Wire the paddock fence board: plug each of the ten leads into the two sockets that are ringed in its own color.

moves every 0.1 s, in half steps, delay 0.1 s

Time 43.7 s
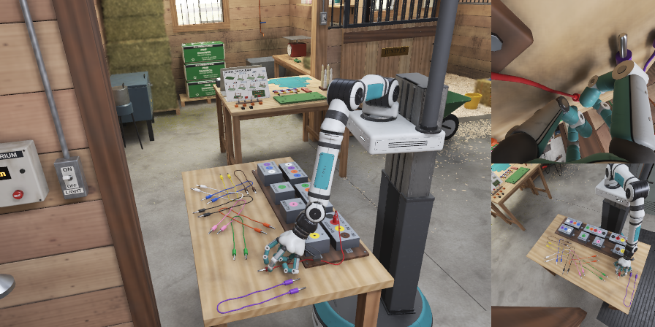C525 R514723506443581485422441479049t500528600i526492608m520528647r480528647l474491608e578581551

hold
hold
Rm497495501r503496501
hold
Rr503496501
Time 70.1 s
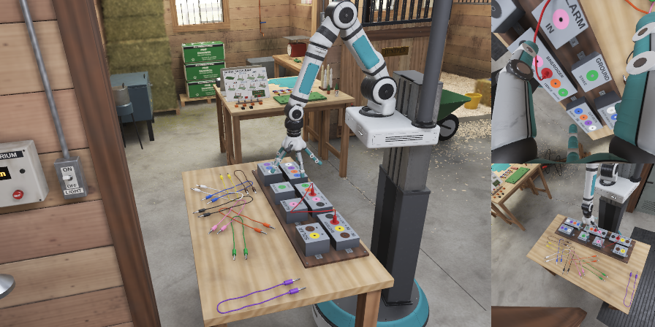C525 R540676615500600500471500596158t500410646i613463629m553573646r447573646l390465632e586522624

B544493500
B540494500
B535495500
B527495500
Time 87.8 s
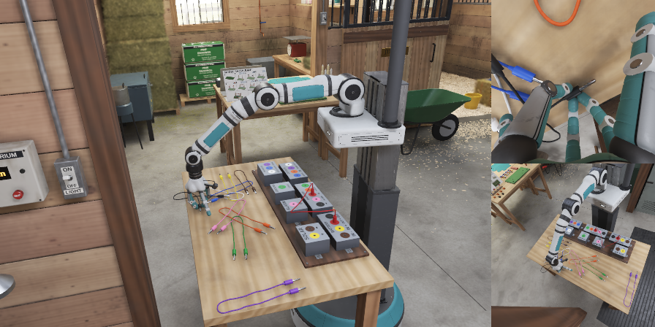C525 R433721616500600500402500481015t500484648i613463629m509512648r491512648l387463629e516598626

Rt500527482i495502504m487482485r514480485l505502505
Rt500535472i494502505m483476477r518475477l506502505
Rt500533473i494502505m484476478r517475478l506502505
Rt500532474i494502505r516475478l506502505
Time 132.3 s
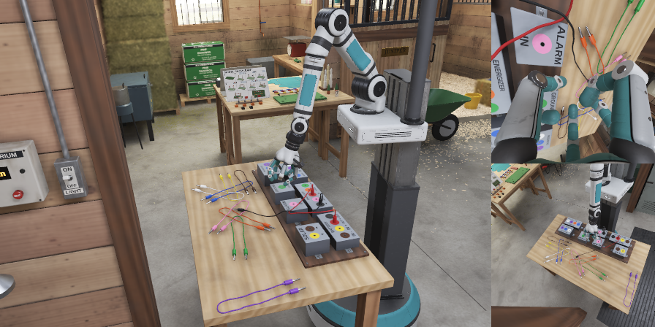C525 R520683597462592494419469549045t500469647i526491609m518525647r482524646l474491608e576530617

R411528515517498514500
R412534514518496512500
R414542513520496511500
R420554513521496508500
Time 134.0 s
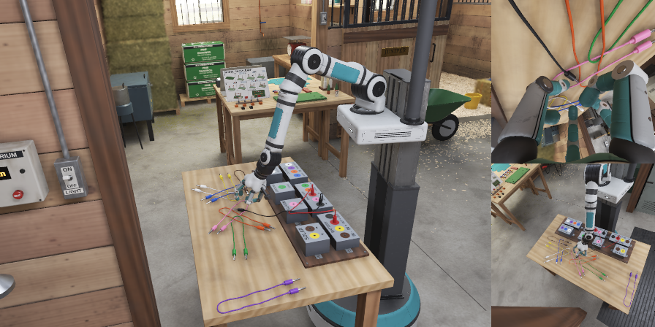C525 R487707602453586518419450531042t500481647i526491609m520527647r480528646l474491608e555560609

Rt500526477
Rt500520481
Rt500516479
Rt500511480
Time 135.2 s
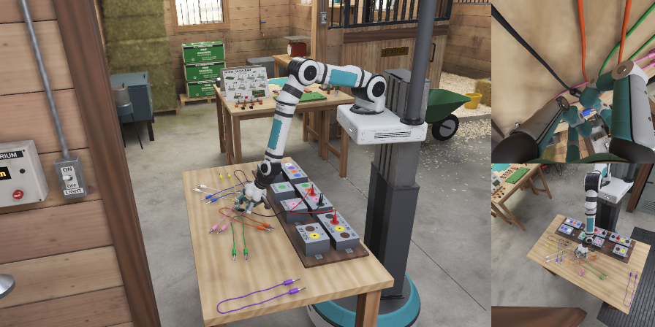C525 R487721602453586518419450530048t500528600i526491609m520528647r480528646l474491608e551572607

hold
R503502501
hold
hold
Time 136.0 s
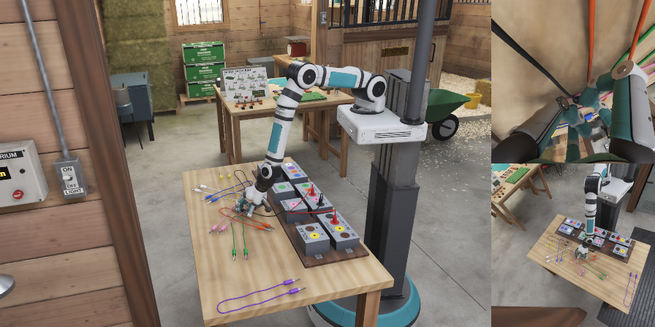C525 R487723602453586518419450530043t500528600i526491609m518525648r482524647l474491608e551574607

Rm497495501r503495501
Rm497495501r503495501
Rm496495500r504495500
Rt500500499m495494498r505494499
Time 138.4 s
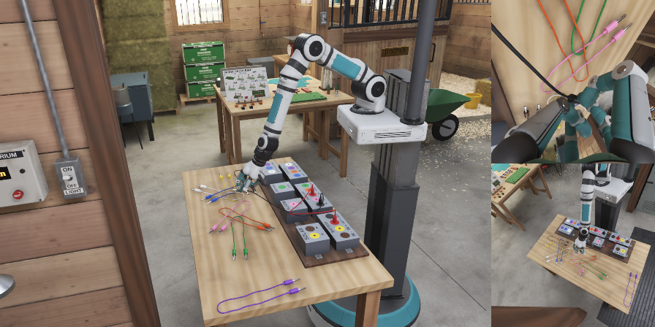C525 R487697602456590505423459549026t500528600i526491609m509511646r484512648l474491608e558549616

R520434496472516495500
R535426491466516493500
R547438488467514490500
R548456486474510490500
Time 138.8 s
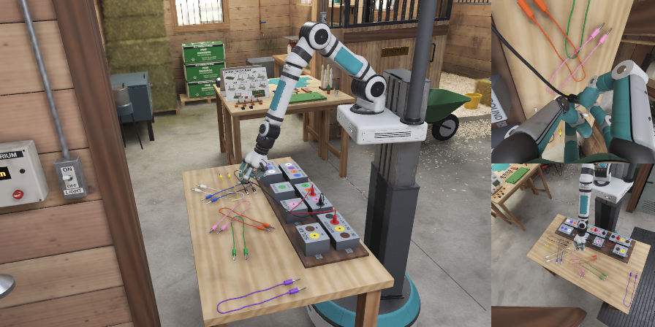C525 R493684600459591492427473564026t500528600i526491609m509511646r483512648l474491608e564540621

R542472486479508492500
R540478487482506493500
R545476487479506492500
R559474481473508488500
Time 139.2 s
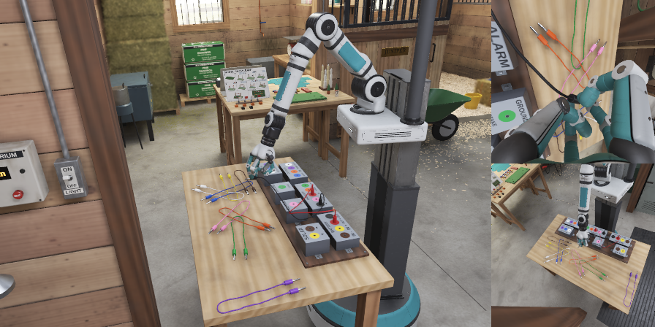C525 R503677595465591477431491572026t500528600i526491609m509511646r483512648l474491608e573531625

R570472476469510485500
R576476474469510483500
R578480473468512481500
R577484471468512481500
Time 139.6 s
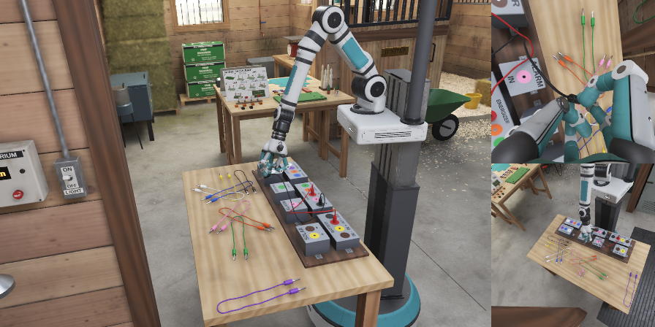C525 R517672589472588461436513576026t500528600i526491609m509511646r483512648l474491608e578526627

R577488471470510480500
R577492471471510478500
R577496471472510475500
R579500470472510475500
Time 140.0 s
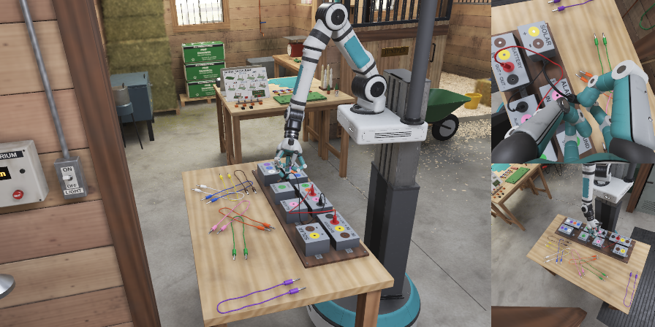C525 R534669582481581445448539575026t500528600i526491609m509511646r483512648l474491608e581524628

R579504470472510475500
R577506471474510474500
R575510472475510474500
R576516474477510473500
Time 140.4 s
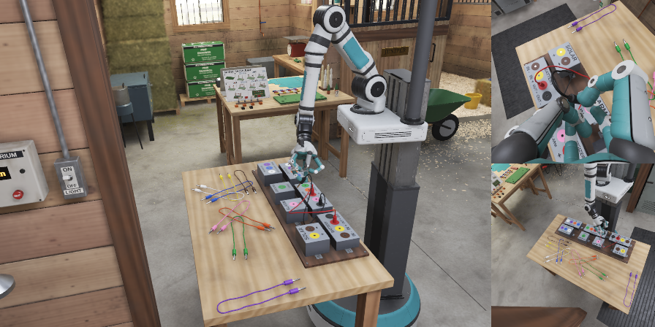C525 R552671574492570429466565568026t500528600i526491609m509511646r483512648l474491608e577527625

R576524474478510470500
R571532473480510469500
R566542476482510469500
R555554481485514470500
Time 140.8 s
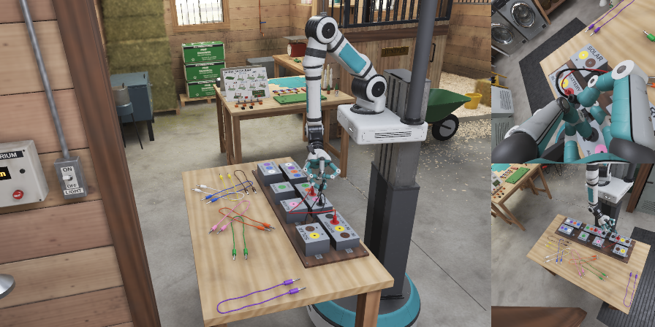C525 R566676568500561421485578560026t500528600i526491609m509511646r483512648l474491608e570535620

R538564488488516472500
R520562496491512480500
R507552501494508487500
R502538504497504493500
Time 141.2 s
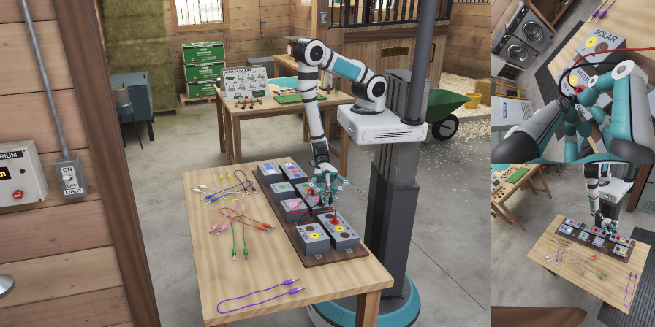C525 R573691565502554416507584554026t500528600i526491609m509511646r483512648l474491608e556557611

R501522502501502497500
R501508502
hold
hold
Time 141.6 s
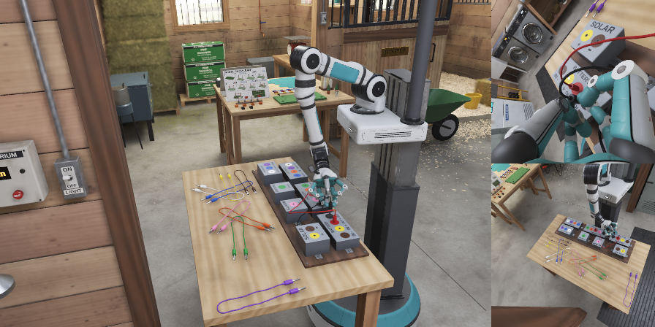C525 R573694565502554416508584554026t500528600i526491609m509511646r483512648l474491608e554560611

R501498502498500501500
R503500501496500500500
R503504503
R502506504
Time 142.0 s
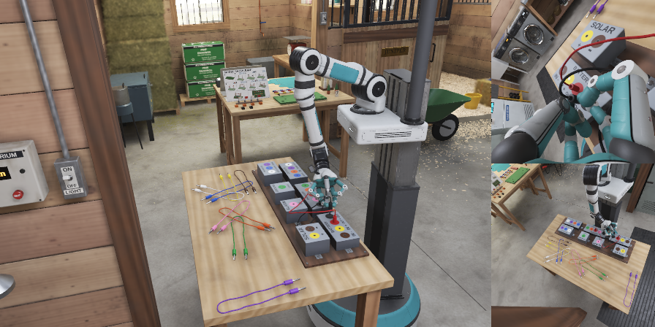C525 R573695565502553415508585553026t500528600i526491609m509511646r483512648l474491608e553562611

R501508502
R503508501
R503510501
R501510502
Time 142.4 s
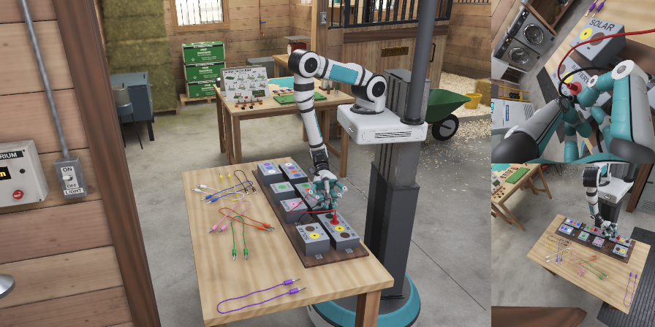C525 R573697565502553415508585553026t500528600i526491609m509512646r483512648l474491608e552564610

R502506504
hold
hold
R503498501
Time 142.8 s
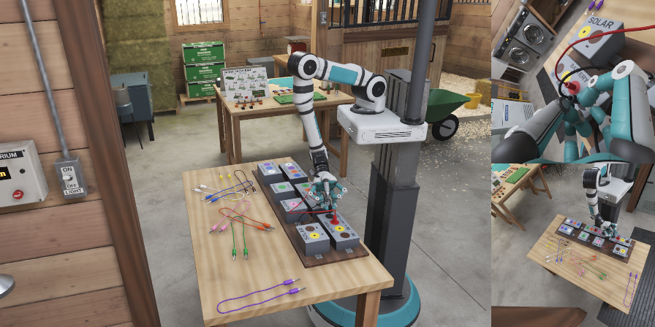C525 R573698565502553415508585553026t500528600i526491609m509512646r483512648l474491608e552566610

Rm503505500r497505500
hold
Rm503505500r497505500
Rm503505500r497505499
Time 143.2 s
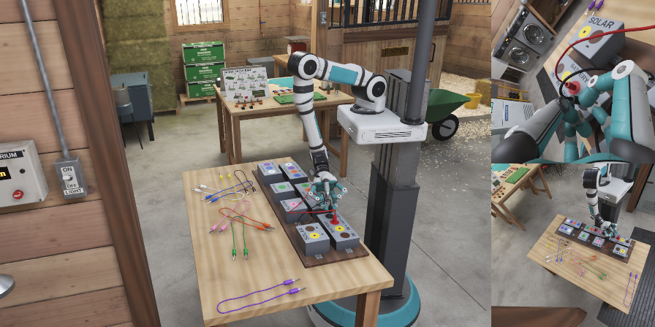C525 R573698565502553415508585553032t500528600i526491609m511516645r481516648l474491608e552566610

Rm504504500r498506499
Rm504504499r500507499
Rm504505500r500508500
Rt500500499m504506501r500507500
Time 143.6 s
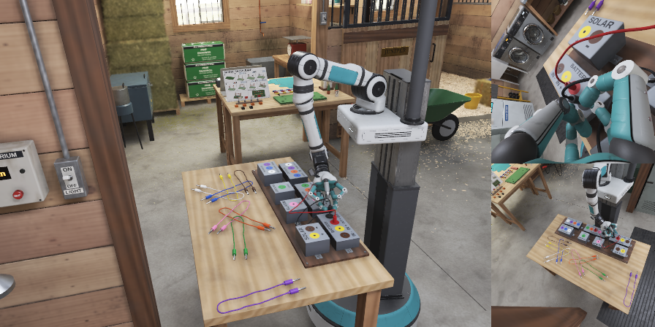C525 R573698565502553415508585553039t500528600i526491609m515519645r480522647l474491608e552566610

Rm505508502
hold
Rt500500501
hold
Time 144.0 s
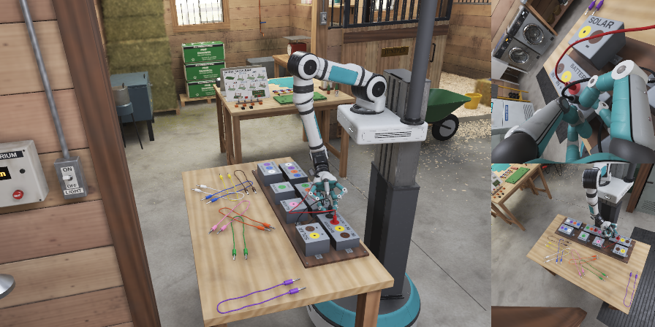C525 R573698565502553415508585553048t500528599i526491609m520527647r479528647l474491608e552566610

Rm501501500
R501496502503498501500
R501486502509492505500
R503476501517486508500
R500476500523480512500
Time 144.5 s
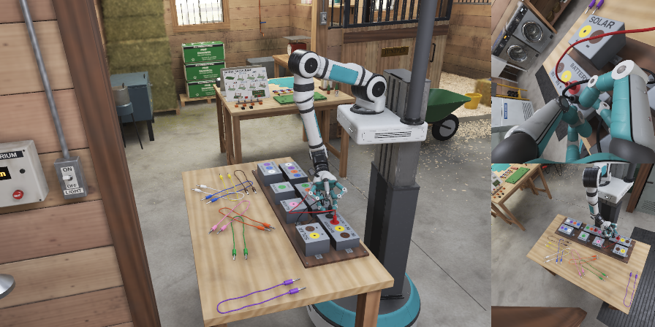C525 R573697565504555417506583555049t500528600i526491609m520528647r479528647l474491608e553562610

R502482499525478513500
R500486500527478512500
R500486500527476512500
R500486500526476515500
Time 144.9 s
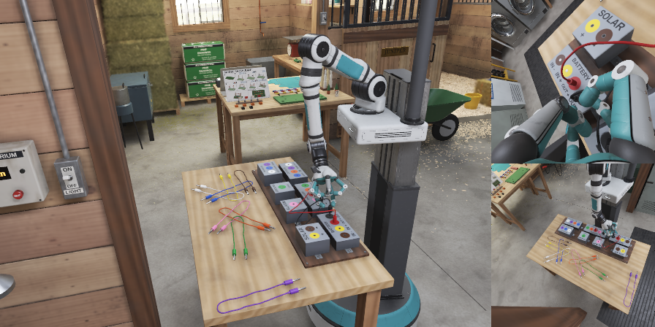C525 R573694565510570430489571569049t500528600i526491609m520528647r479528647l474491608e563548608

R502486499526478515500
R504486498525478513500
R504488498527478512500
R502488499527476512500
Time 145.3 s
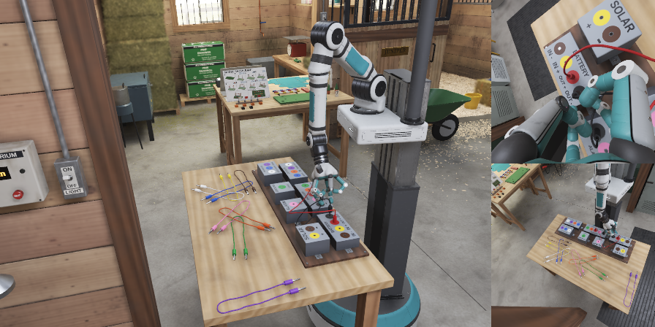C525 R573691565513584447469554578049t500528600i526491609m520528647r479528647l474491608e574538605

R503486501525476513500
R504488500525478513500
R504490500525480513500
R502490499523482512500
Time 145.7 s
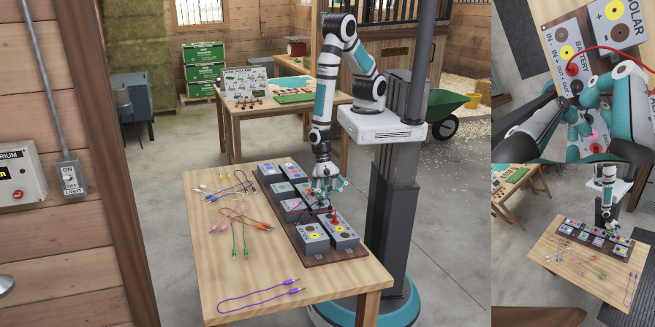C525 R573689565512594467451535580049t500528600i526491609m520528647r479528647l474491608e584532603

R503492501517484510500
R503492501515486509500
R503492501514488507500
R503494501516488506500
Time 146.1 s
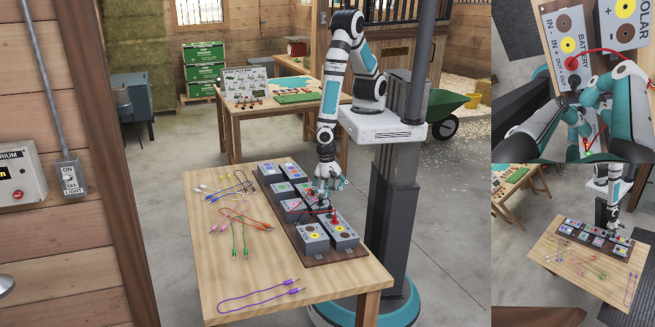C525 R573688565507598482439519577049t500528600i526491609m520528647r479528647l474491608e590529601

R505494502516488506500
R504494500517486508500
R503492501517484510500
R502494504514490507500
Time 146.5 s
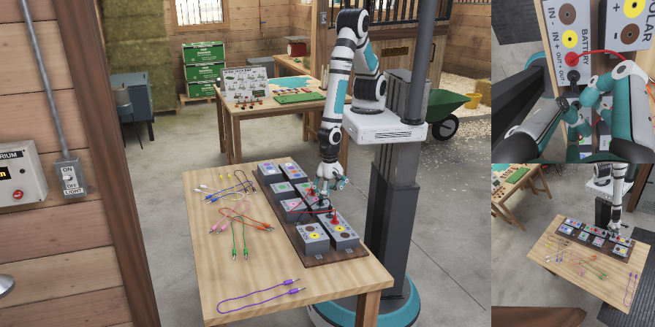C525 R574687565503600494431507572049t500528600i526491609m520528647r479528647l474491608e594529599

R501496502506496504500
hold
hold
Rt500493518m498497500r503497500
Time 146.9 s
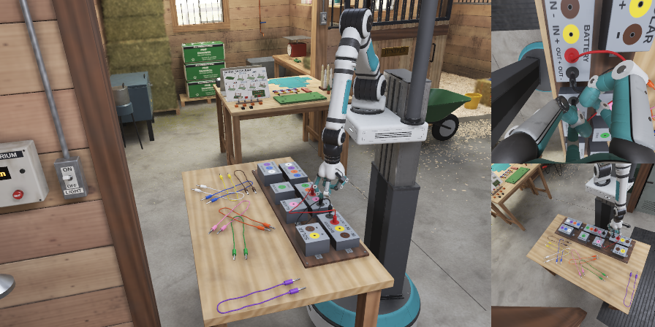C525 R574686565500600500427500568049t500528600i526491609m520528647r479528647l474491608e596529597

Rt500481533
Rt500478531m498497500
Rt500482516
Rt500482510
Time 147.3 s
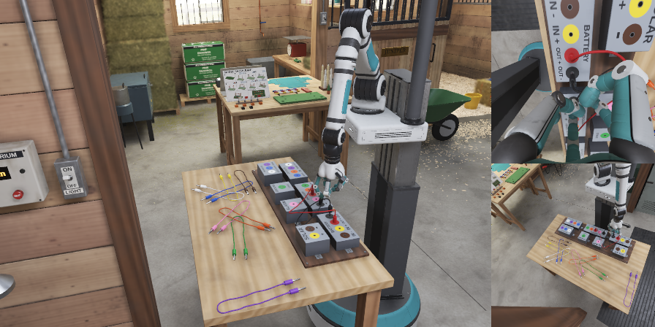C525 R574686565500600500427500569032t500510631i526491609m518525647r482525647l474491608e596529597

Rt500481509
Rt500479509
Rt500479507
Rt500481505
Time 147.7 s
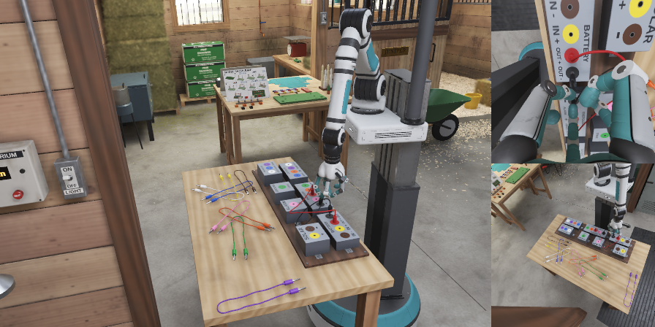C525 R574686565500600500427500569032t500490641i526491609m518525647r482525647l474491608e596529597

hold
hold
R502524504t500497501
R502548504t500498501
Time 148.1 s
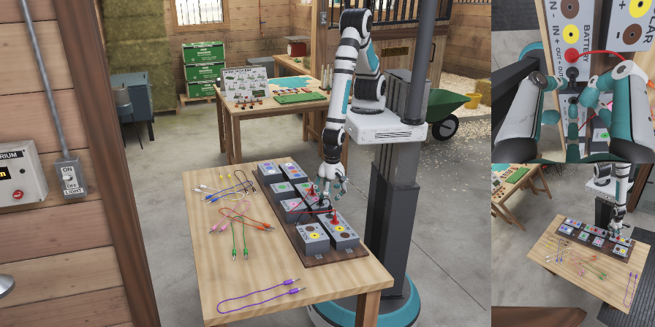C525 R574686565500600500427500569044t500471646i526491609m518525647r482525647l474491608e595530596

R502546504
R501530502
R501514502
hold
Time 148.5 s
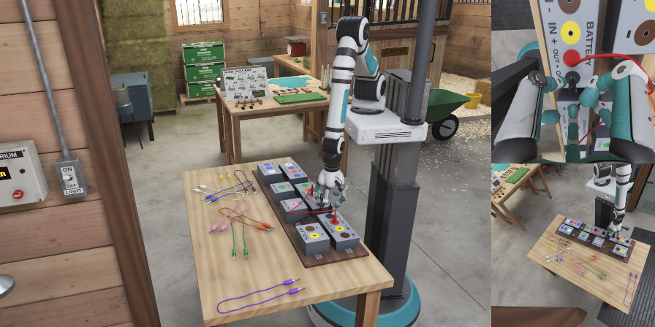C525 R574695565500600500427500569045t500470646i526491609m518525647r482525647l474491608e591536591

hold
Rt500510500m494492500r506492500
Rt500512502m495493501r505493501
Rt500512502m495493501r505493501
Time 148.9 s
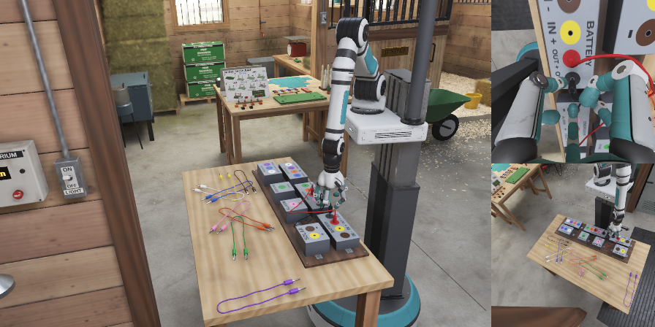C525 R574696565500600500427500569033t500477647i526491609m515521647r485520647l474491608e591536591

Rt500513500m495493500r505493500
Rm495493500r505493500
Rt500507498m494493499r506492499
Rt500508497m494491498r507491497
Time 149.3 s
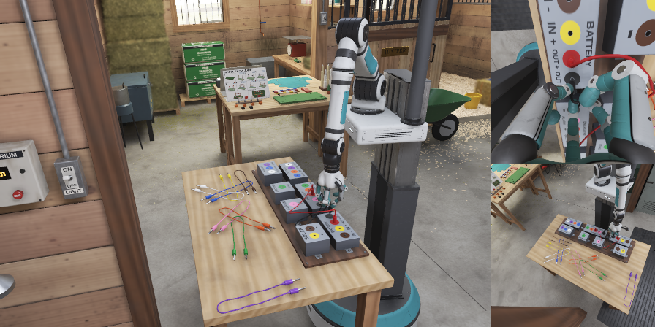C525 R574695565500600500427500569015t500488648i526491609m511515648r491513648l474491608e591536591

Rt500508496m493490496r507491496
Rt500509495m493490496
Rr505492496
Rt500506495r508489493
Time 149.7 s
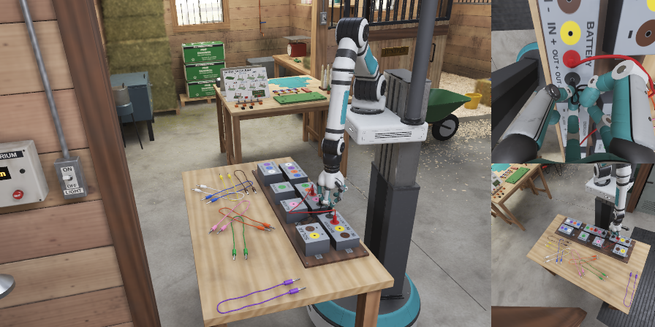C525 R574696565500600500427500569004t500491647i526491609m507508647r494508647l474491608e591536591

Rr509487492
Rt500505496r510487490
Rr511486488
Rt500507497r512487488
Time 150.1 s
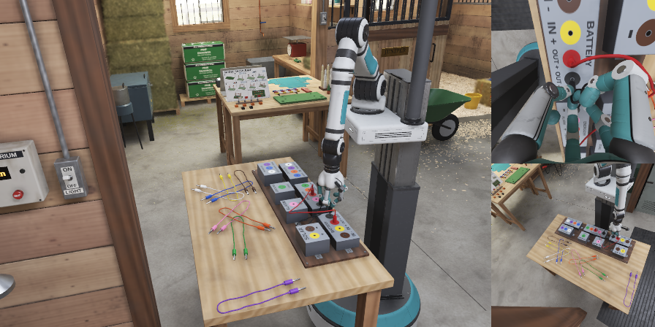C525 R574696565500600500427500569002t500489646i526491609m507505646r495505646l474491608e591536591

R501504502
R501508502
R501512502
R501518502
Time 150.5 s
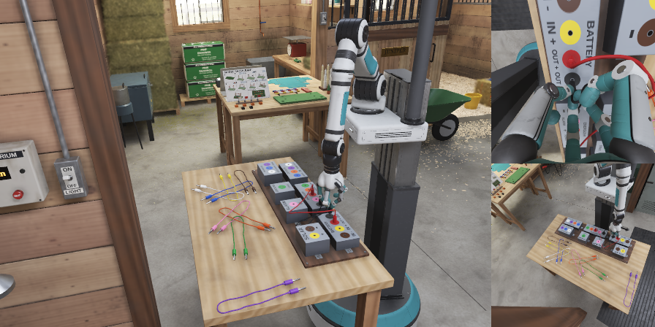C525 R574697565500600500427500569002t500489647i526491609m508505646r496505646l474491608e591537590

R502522504
R503522503t500502500r502497498
R502524504t500503500r504496496
R502524504t500504499r505494495
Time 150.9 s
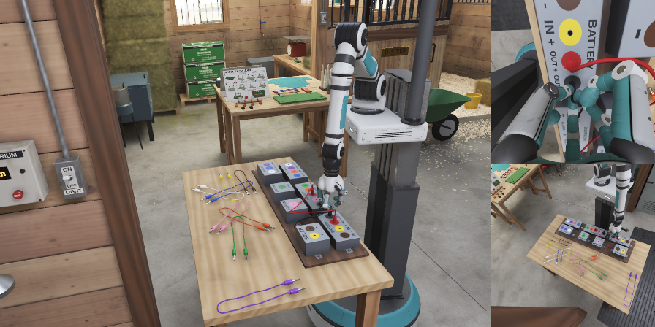C525 R574701565500600500427500569002t500489647i526491609m508504646r496506645l474491608e589540588

R502520504t500505498
R502522504t500506497m493498496r506492494
R502512504m490497494r508490493
R502502504t500507497m487496492r508489493
